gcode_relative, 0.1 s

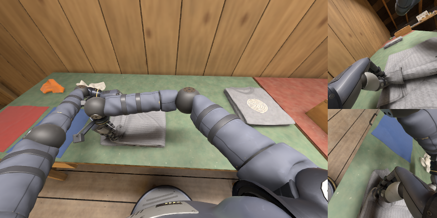R 438 186 850, -7 -30 -95, 48 83 -29, 0, tips 14 38 123, 21 49 125, 3 46 125, -13 46 122, -28 49 109. L 642 129 850, -13 -51 -85, -10 86 -50, 1, tips 14 -38 125, 20 -54 127, 3 -53 127, -13 -49 122, -28 -49 109. Base. Head -12 48. Camera 127 -16 1337, 65 -14 -74, -21 -98 0

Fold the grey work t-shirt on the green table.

T1 G91 G1 X-1.8 Y0.6 Z-2.6
T2 G91 G1 X0.1 Y0.5 Z-2.2 A0.4 B-0.1 C0.0 S0.0
